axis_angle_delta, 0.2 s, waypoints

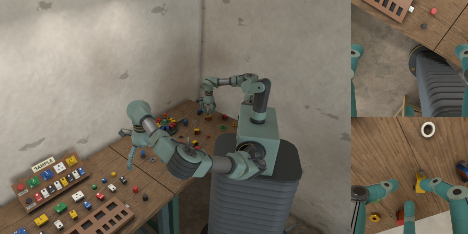R 311 -607 92, -2 0 -100, 7 -100 -1, 38, tips 0 -27 147, 23 13 147, -23 13 147. L 489 261 381, 0 0 -100, 50 -86 0, 142, tips 0 82 147, 71 -41 147, -71 -41 147. Base. Camera 145 1078 1159, 20 -81 -55, -97 -23 -2

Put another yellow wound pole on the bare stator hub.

right position: -0.4 -3.4 -1.3; rotation: -0.06 -0.42 -0.91 2.9; gripper: 3.8; thumb: 0.0 -0.1 0.0; index: 0.1 0.0 0.0; middle: 0.0 0.0 0.0
left position: 0.0 0.1 0.0; rotation: -0.18 -0.07 -0.98 0.5
base: 0.0 0.0 -0.1
